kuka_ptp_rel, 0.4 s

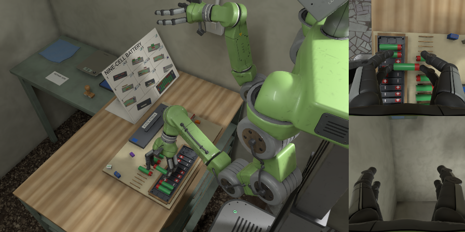R joints -4 -6 58 109 147 98 61, 612 -182 550, 98 0 -18, 0 100 0, 126, tips 18 -74 147, 18 74 147, -18 74 147, -18 -74 147. L joints -18 -23 50 77 103 136 -40, 441 194 82, 5 42 -90, 100 -1 5, 57, tips 18 37 146, 18 -36 147, -18 -39 147, -18 39 146. Torso joints 814. Base. Camera 51 703 1120, 35 -57 -75, -85 -52 0

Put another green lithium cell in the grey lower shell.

R: PTP_REL {A1 0.06, A2 0.25, A3 -0.20, A4 -0.31, A5 0.16, A6 -0.23, A7 0.10}
L: PTP_REL {A1 -1.08, A2 -6.81, A3 -2.97, A4 7.86, A5 2.75, A6 -3.79, A7 5.30}
L: GRIP(57.7)
L: SET_middle({middle_x 0.0, middle_y 2.0, middle_z 0.2})
L: SET_ring({ring_x 0.0, ring_y -1.2, ring_z 0.6})
